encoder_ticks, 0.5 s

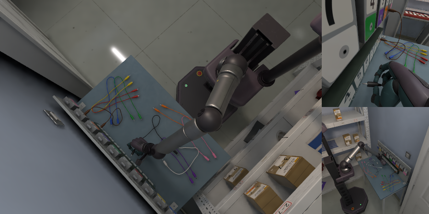R joints -17 64 -19 77 139 -30 -35, 707 -42 74, 45 9 -89, 1 -99 -10, 1, tips 13 35 106, 21 56 107, 6 46 62, -10 44 56, -22 42 51. Torso joints 745. Base. Camera 570 37 1497, -10 -11 -99, -74 68 0
1852,2771,1833,2922,3632,1710,1651,1,13,35,106,21,56,107,6,46,62,-10,44,56,-22,42,51,745,0,0,2048

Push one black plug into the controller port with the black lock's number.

1862,2779,1834,2909,3631,1716,1653,0,15,41,103,21,48,102,6,46,63,-10,43,56,-21,42,51,745,0,0,2048
